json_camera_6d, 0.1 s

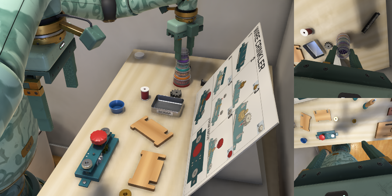R -150 4 543, 2 80 60, -15 60 -79, 110. L 120 -145 1036, 2 80 60, 82 -36 45, 38. Base. Camera 622, -2 -80 -60
{"right": {"position": [-0.150, 0.004, 0.543], "rotation": [0.988, 0.078, -0.131, -0.151, 0.595, -0.789], "gripper": 0.110}, "left": {"position": [0.120, -0.145, 1.036], "rotation": [-0.578, -0.479, 0.661, 0.816, -0.358, 0.454], "gripper": 0.038}, "base": [0.000, 0.000, 0.000]}

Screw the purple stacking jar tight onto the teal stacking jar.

{"right": {"position": [-0.148, 0.004, 0.544], "rotation": [0.988, 0.078, -0.130, -0.151, 0.595, -0.790], "gripper": 0.110}, "left": {"position": [0.121, -0.141, 1.040], "rotation": [-0.575, -0.487, 0.657, 0.818, -0.357, 0.451], "gripper": 0.051}, "base": [0.000, 0.000, 0.000]}
